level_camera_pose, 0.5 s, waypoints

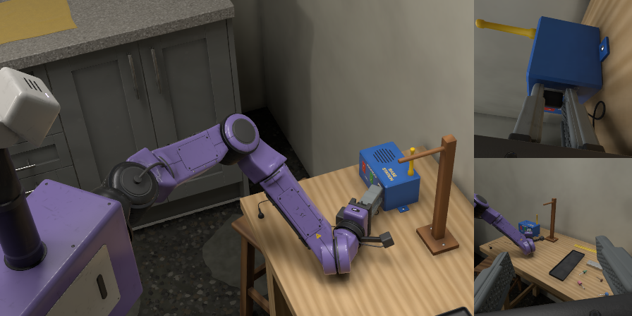R -147 956 624, 62 7 78, 77 -24 -59, 94. L 214 1289 1325, 52 1 85, 0 100 0, 23. Camera 1339, -5 65 75, 100 8 0
R463739406562507578577476441094 L553822581552501585500600500023

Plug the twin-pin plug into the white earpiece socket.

L553822581552501585500600500038
